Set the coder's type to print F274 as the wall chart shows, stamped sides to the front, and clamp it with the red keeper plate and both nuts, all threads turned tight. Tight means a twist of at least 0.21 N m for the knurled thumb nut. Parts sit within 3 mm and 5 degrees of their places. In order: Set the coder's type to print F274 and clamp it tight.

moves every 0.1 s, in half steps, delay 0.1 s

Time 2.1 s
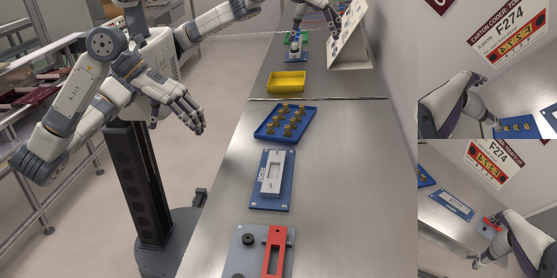C531 R469588417500600500596500472096t515488623i521606624m504606625r487607622l472604602e388597412 L563570486500600500404500528096t515512623i521394624m504394625r487393622l472396602e525557567

hold
B500495500
B500483500
B500467500
B500454500
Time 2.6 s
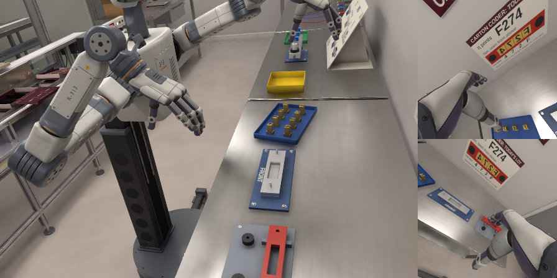C531 R468587414500600499596500472096t515488623i521606624m504606625r487607622l472604602e387597409 L562570484500600499404500528096t515512623i521394624m504394625r487393622l472396602e524557565

B500447500
B500446500
B500453500
B500464500
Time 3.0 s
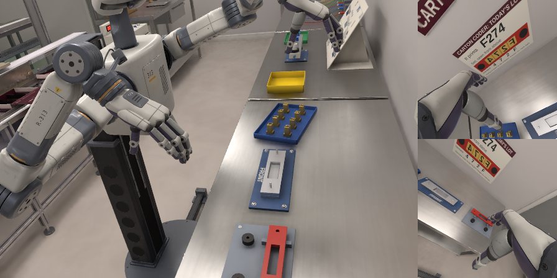C531 R461588390500600500596500472096t515488623i521606624m504606625r487607622l472604602e381597389 L555570459500600500404500528096t515512623i521394624m504394625r487393622l472396602e518557544

B500480500
hold
hold
hold
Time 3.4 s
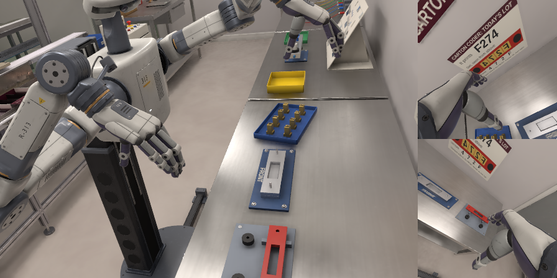C531 R459588383500600500596500472096t515488623i521606624m504606625r487607622l472604602e378597379 L553570452500600500404500528096t515512623i521394624m504394625r487393622l472396602e515557534

hold
hold
hold
hold
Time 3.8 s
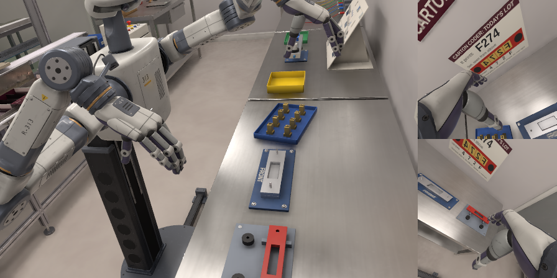C531 R459588384500600500596500472096t515488623i521606624m504606625r487607622l472604602e378597379 L553570453500600500404500528096t515512623i521394624m504394625r487393622l472396602e515557535

hold
hold
hold
hold
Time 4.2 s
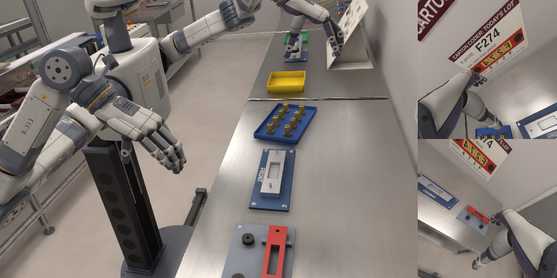C531 R459588384500600500596500472096t515488623i521606624m504606625r487607622l472604602e378597379 L553570453500600500404500528096t515512623i521394624m504394625r487393622l472396602e515557534

Li499500500m500505500r500501500
Li497500500m500529496r500518501l500505503
Li496500500m501554477r501548490l503533506
Li495500500m502553460r502563461l507560489
